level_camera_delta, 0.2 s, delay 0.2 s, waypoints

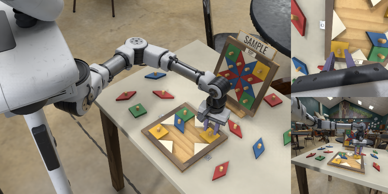R 237 1069 864, -1 100 -3, -86 0 52, 30. Base. Camera 1921, -1 71 70, 100 2 0

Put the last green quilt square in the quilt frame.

R468480516501500500500 B500500500
